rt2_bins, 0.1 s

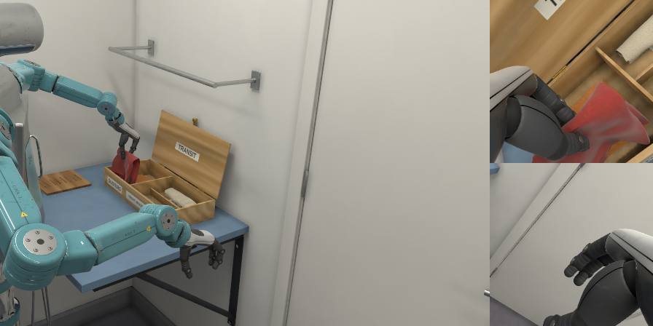R 515 -299 963, 16 6 -99, 94 31 17, 52, tips 15 13 124, 21 80 125, 4 80 125. L 441 536 944, -16 -6 -99, -93 -34 17, 0, tips 13 -35 125, 19 -51 125, 5 -50 127. Base. Camera 191 -1362 1675, 34 87 -36, 94 -33 9

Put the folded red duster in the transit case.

0 128 128 128 128 128 128 117 128 128 128 128 128 128 128 128 128 128 128 127 128 128 128 255 128 128 128 128 128 128 128 128 128 128 128 128
